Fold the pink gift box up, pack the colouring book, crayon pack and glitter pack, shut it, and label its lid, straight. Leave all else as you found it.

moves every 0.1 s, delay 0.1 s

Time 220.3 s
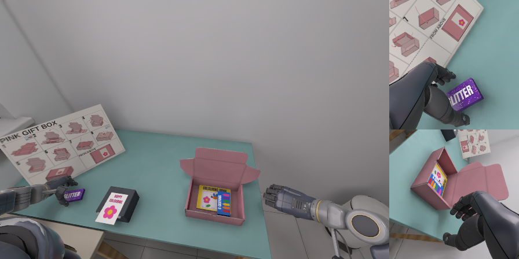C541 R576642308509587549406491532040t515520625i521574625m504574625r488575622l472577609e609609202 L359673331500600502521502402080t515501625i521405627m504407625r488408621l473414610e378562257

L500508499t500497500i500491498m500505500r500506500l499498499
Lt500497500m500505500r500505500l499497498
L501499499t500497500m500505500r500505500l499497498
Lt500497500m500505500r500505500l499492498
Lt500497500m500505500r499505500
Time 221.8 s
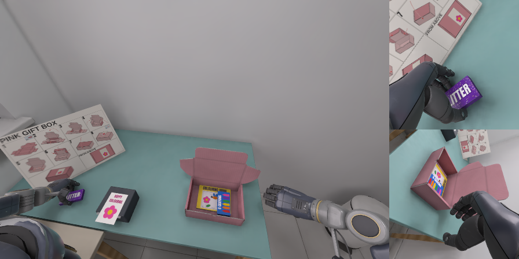C541 R576642308509587549406491532040t515520625i521574625m504574625r488575622l472577609e609609202 L359677331500600502521502402063t515491625i521398626m504429626r487431622l472410609e378566257

Lt500486499i500505501m500501499
Lt500483498i500506501m500504498l500501500
Lt500487499m500506498
Lt499489499i500501500m501511498r500502500
Lm501513498l500502500
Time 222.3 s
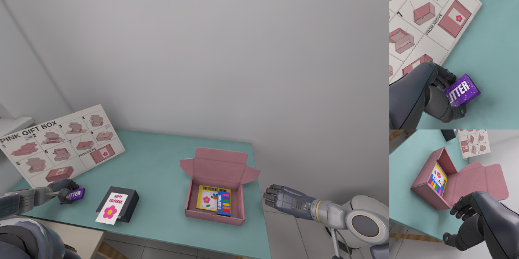C541 R576642308509587549406491532040t515520625i521574625m504574625r488575622l472577609e609609202 L359677331500600502521502402052t516484624i521409628m503425626r487418622l472411609e378566257

Lm501513497
Lt499489498i500497499r500502500
L500500499499500500500t499488498r500502500l500501500
hold
hold
Lr500501500l500501500
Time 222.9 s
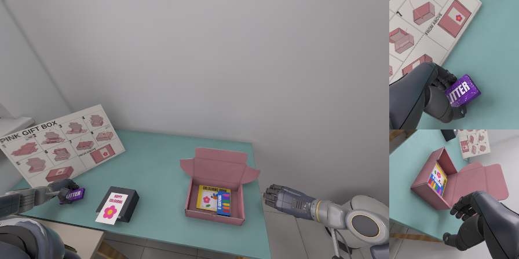C541 R576642308509587549406491532040t515520625i521574625m504574625r488575622l472577609e609609202 L359677331500600502521502402050t516485624i520413629m504426626r487421622l473413609e378566258

Le499506495
hold
Le499507494
Lt498488499r500499500l500501500
Le500505493
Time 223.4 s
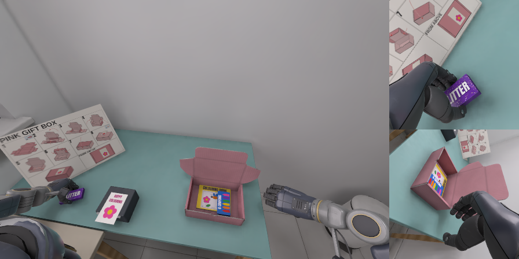C541 R576642308509587549406491532040t515520625i521574625m504574625r488575622l472577609e609608202 L359676331500600501521502402050t516485624i520413629m504427626r487422622l473415609e378567256

L501499500e500507491
Le500508492
Lr500501500l500501500
Le500508493
L500497499
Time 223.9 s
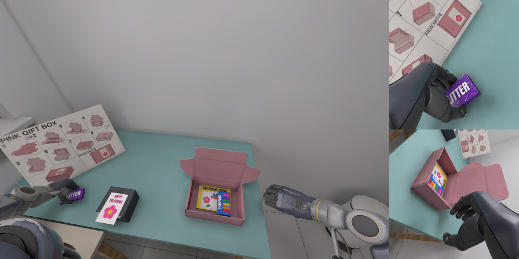C541 R576642308509587549406491532040t515520625i521574625m504574625r488575622l472577609e609609202 L359677331500600501521501402051t516485625i520413629m504427626r487421622l473416609e378571252

L500493498
L500487499
L500481499
L500473499
L500464499
